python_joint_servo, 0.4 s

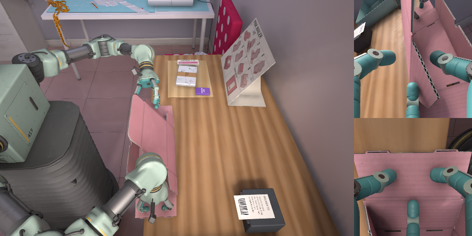R joints 87 43 -87 92 -128 111 45, 532 -249 808, 0 0 -100, -85 53 0, 50, tips 0 -32 147, 30 16 147, -28 17 147. L joints 72 52 -64 100 -72 63 -161, 520 106 944, 11 -90 -42, -99 -8 -7, 51, tips 0 33 147, 29 -17 146, -29 -17 147. Torso joints 227. Base. Camera 581 -545 1586, 5 66 -75, 100 -6 1
right.servo_j([1.525, 0.745, -1.525, 1.611, -2.230, 1.935, 0.790])
right.gripper.move(0.050)
right.move_thumb(0.000, -0.032, 0.147)
right.move_index(0.030, 0.016, 0.147)
right.move_middle(-0.028, 0.017, 0.147)
left.servo_j([1.252, 0.903, -1.118, 1.745, -1.249, 1.093, -2.804])
left.gripper.move(0.051)
left.move_thumb(0.000, 0.033, 0.147)
left.move_index(0.029, -0.017, 0.146)
left.move_middle(-0.029, -0.017, 0.147)
torso.move(0.227)
base.move(0.000, 0.000, 0.000)

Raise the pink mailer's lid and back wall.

right.servo_j([1.487, 0.748, -1.523, 1.613, -2.239, 1.901, 0.807])
right.gripper.move(0.049)
right.move_thumb(0.000, -0.033, 0.147)
right.move_index(0.025, 0.018, 0.149)
right.move_middle(-0.029, 0.016, 0.147)
left.servo_j([1.125, 0.946, -1.113, 1.818, -1.204, 1.130, -2.983])
left.gripper.move(0.049)
left.move_thumb(0.000, 0.033, 0.146)
left.move_middle(-0.028, -0.013, 0.146)
